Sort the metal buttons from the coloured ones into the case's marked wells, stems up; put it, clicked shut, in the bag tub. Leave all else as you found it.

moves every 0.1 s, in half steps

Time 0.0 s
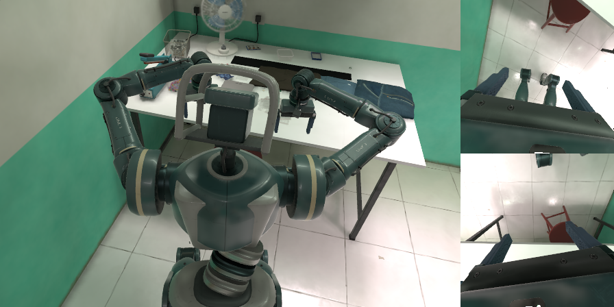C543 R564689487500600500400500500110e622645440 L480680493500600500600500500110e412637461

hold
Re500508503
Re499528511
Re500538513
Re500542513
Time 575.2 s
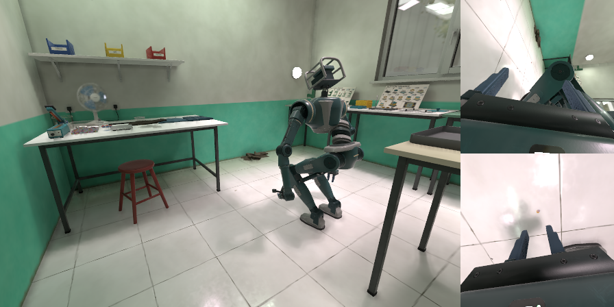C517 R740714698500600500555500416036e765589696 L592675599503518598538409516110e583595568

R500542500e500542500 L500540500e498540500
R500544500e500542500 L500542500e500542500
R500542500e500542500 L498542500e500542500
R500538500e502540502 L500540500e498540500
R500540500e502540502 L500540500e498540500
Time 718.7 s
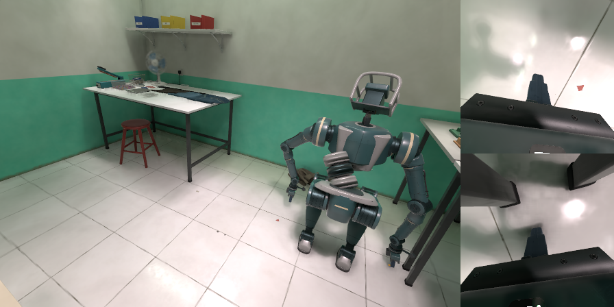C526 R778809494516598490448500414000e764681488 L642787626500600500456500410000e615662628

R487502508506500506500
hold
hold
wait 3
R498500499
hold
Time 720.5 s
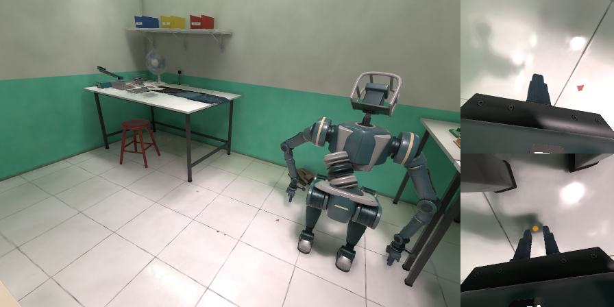C526 R773805497500600500449500414024e773676486 L641787626500600500456500410000e615662628

hold
hold
R496502502500530500500
R494502506500558500500
R491502506500570500500
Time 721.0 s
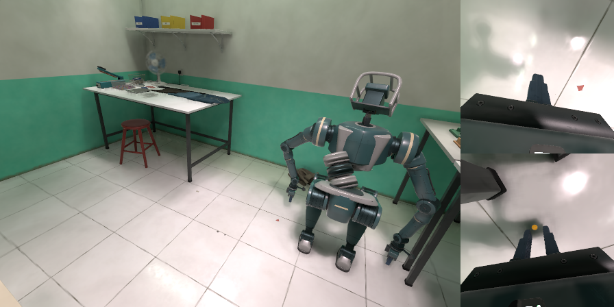C526 R772806497500600500427500431024e771676485 L642787626500600500456500410000e615662628

R494502508500570500500
R496502507502570501500
R498502503502570501500
R502502501500570500500
R504502498499570502500
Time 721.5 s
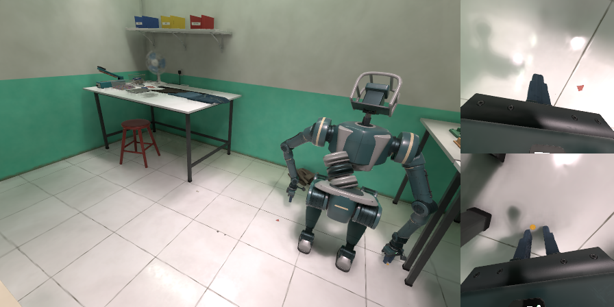C526 R771806499500600500400500490024e765678483 L642787626500600500456500410000e615662628

R507502497499570502500
R509502494500570500500
R509502494500570500500
R511502495500562500500
R507502497500540500500
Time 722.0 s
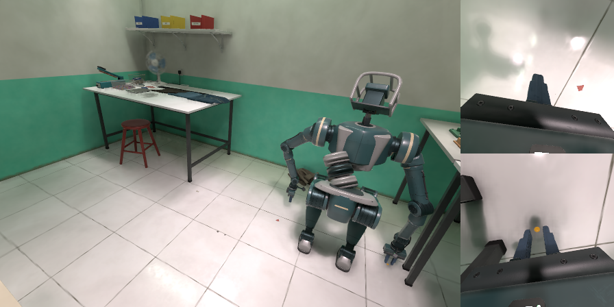C526 R774807497500600500413500549024e760679483 L641787626500600500456500410000e615662628

hold
hold
hold
R496508502500500500495
R496516502
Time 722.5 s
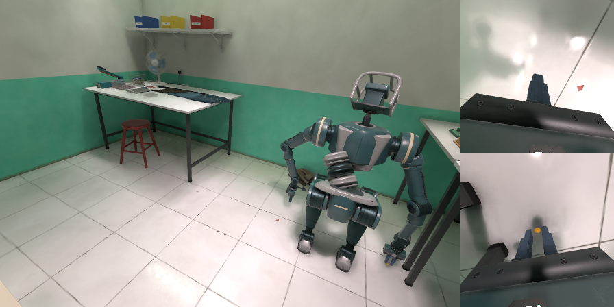C526 R773807497500600500414500552020e759680484 L642787626500600500456500410000e615662628

R499516502
R503510499
hold
hold
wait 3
R497500501
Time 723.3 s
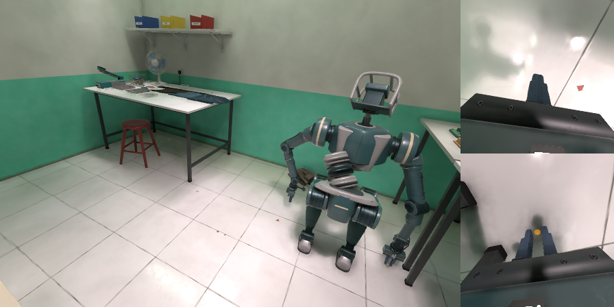C526 R773810497500600500414500552019e760682487 L642787626500600500456500410000e615662628

hold
hold
hold
R500502500
R500504500
hold
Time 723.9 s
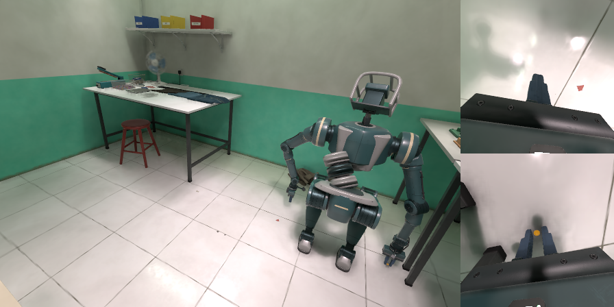C526 R773810497500600500414500552019e759682488 L642787626500600500456500410000e615662628

hold
R500504500
R500506500
hold
hold
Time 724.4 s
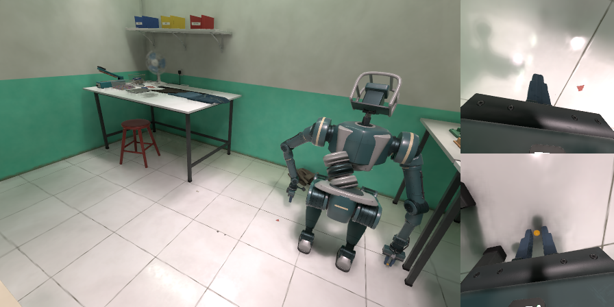C526 R773810497500600499414500552019e760682488 L642788626500600500456500410000e615662628

R500504500
R500502500
R500500500
hold
hold
R500500500501500498497
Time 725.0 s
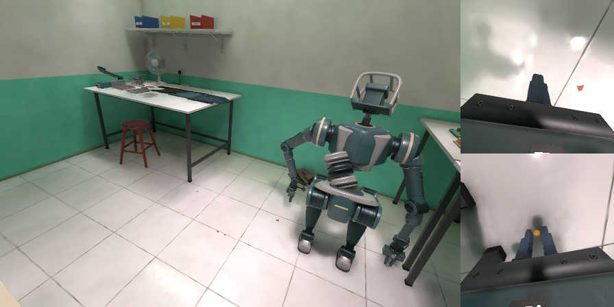C526 R773810497500600500414500552019e759682488 L642787626500600500456500410000e615662628

R500500500501500498496
hold
hold
R500500500500500500497
R500500500
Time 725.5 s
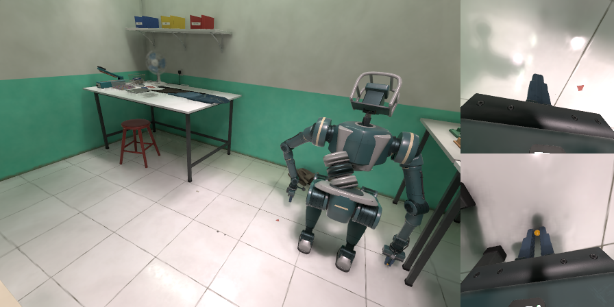C526 R773810497500600500414500552012e759682488 L641787626500600500456500410000e615662628

R500500500500500500497
hold
hold
hold
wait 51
R500496500
